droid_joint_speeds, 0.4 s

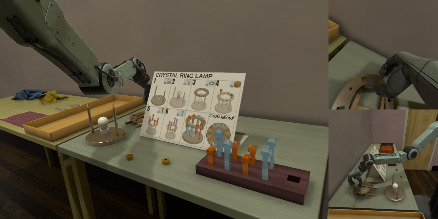R joints -41 45 50 -25 -67 44, 700 451 46, 0 0 -100, 100 1 0, 44, tips 19 25 148, 30 88 150, 8 88 150, -13 48 79. Torso joints 630. Base. Camera 37 -530 397, 56 77 -29, 79 -61 -9

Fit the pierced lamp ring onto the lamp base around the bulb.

[0.00, 0.02, -0.09, -0.01, 0.06, 0.03, 0.63, 0.000, 0.000, 0.000, 0.000, 0.000, 0.000, 0.000, 0.000, 0.000, 0.000, 0.000, 0.000, 0.000, 0.000, 0.000, 0.000]
